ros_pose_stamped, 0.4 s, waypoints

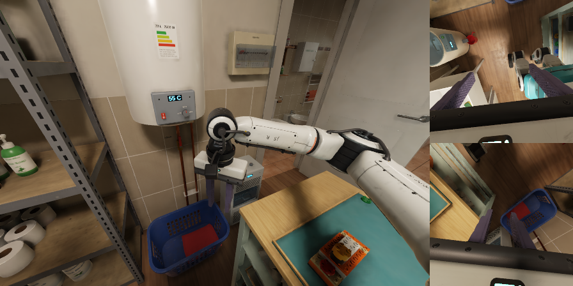R 428 -142 128, 0 0 -100, 67 74 0, 41. L 232 293 324, 0 0 -100, 0 -100 0, 128. Base. Head -20 29. Camera 156 -30 500, 83 -29 -48, -34 -94 0
right_pose: {position: {x: 0.4279, y: -0.1422, z: 0.1285}, orientation: {x: 0.360, y: 0.933, z: 0.000, w: 0.001}}
right_gripper: {position: 0.0413}
left_pose: {position: {x: 0.2320, y: 0.2927, z: 0.3243}, orientation: {x: 1.000, y: 0.000, z: 0.000, w: 0.000}}
left_gripper: {position: 0.1280}
base: {forward: 0.0000, left: 0.0000, turn_left: 0.000}
head: {pan: -0.342, tilt: 0.499}

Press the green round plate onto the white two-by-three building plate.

right_pose: {position: {x: 0.4140, y: -0.2252, z: 0.1193}, orientation: {x: 0.399, y: 0.917, z: -0.001, w: -0.002}}
right_gripper: {position: 0.0293}
left_pose: {position: {x: 0.2319, y: 0.2927, z: 0.3243}, orientation: {x: 1.000, y: 0.000, z: 0.000, w: 0.000}}
head: {pan: -0.340, tilt: 0.499}
